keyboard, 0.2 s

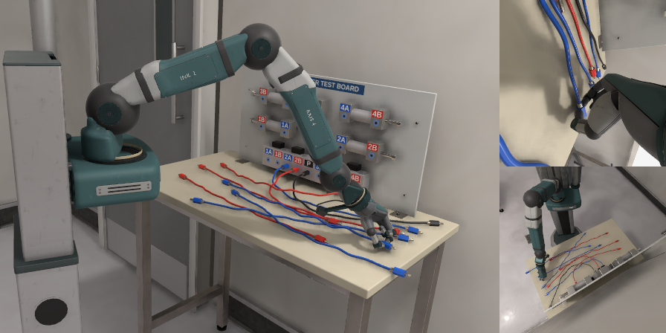R 378 537 1059, 41 79 -45, 68 6 73, 4, tips 19 31 108, 19 56 108, 7 44 70. Base. Camera 1396, 2 31 95, 100 -5 0

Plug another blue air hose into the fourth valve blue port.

> a26 r6 w26 q2 x4 thumb -1 -7 3 index -2 5 4 middle 0 0 -2
